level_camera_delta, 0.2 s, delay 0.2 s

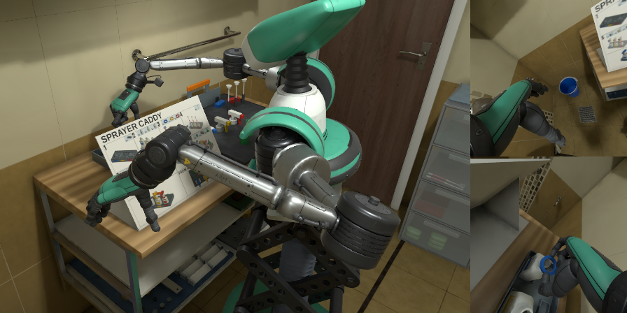R -351 643 1226, 2 100 0, -62 1 -79, 23, tips 16 21 107, 17 72 108, 6 44 64, -10 41 58, -22 41 52. L -191 515 594, 1 100 0, 96 -1 -27, 96, tips 15 12 123, 21 -106 124, 4 -106 125, -12 -107 122, -28 -104 102. Base. Camera 797, 2 52 86, 100 -4 0

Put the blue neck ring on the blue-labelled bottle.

R490511489500499501485t500503499i501495499m500500500r500500500l500500500 L501500500
